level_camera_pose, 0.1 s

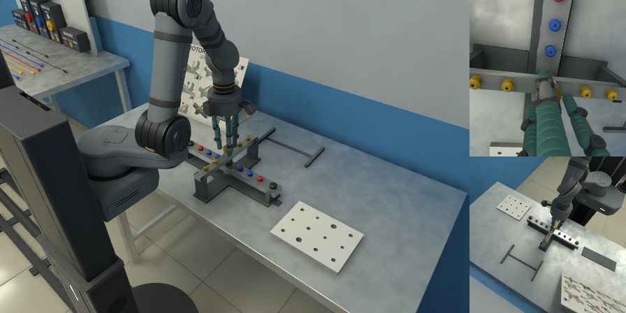R -29 648 900, 3 100 -1, -20 2 98, 42. Base. Camera 777, -1 61 79, 100 1 0
R493662475503600499480502598042 B500500500

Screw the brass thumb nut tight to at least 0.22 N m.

R493662475503600499477502597042
